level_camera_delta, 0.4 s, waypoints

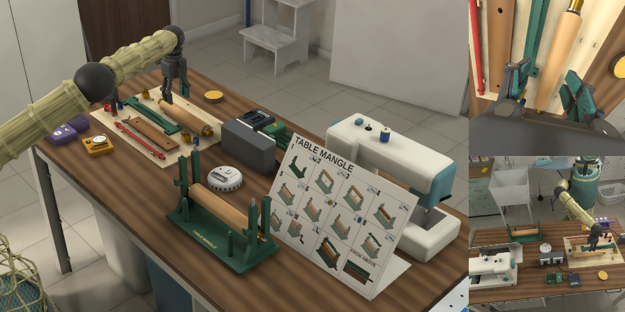R -228 1078 1960, 0 100 0, 75 1 66, 64. Base. Camera 1204, -1 57 82, 100 1 0

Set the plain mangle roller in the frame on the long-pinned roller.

R487518545500499499500 B500500501
